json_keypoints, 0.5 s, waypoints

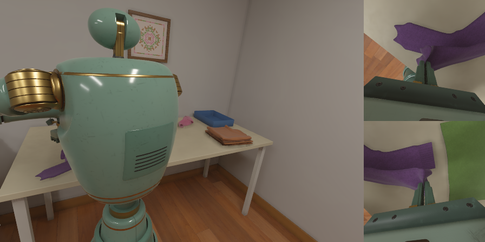R 526 -84 98, 0 1 -100, 96 -29 -1, 5. L 319 113 100, 1 0 -100, 29 -96 0, 4. Base. Camera -566 321 564, 64 -70 -31, -71 -70 11
{"right": {"points": [526.8, -85.1, 217.8, 514.5, -80.7, 97.8, 538.2, -88.0, 97.7]}, "left": {"points": [317.1, 112.4, 220.4, 322.1, 101.6, 100.4, 315.2, 124.3, 100.4]}, "base": [0.0, 0.0, 0.000]}

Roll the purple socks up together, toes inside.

{"right": {"points": [536.8, -54.0, 188.5, 524.2, -49.6, 68.6, 549.0, -57.3, 68.5]}, "left": {"points": [329.5, 154.8, 191.0, 334.2, 143.0, 71.0, 327.6, 167.0, 71.0]}, "base": [0.0, 0.1, 0.000]}
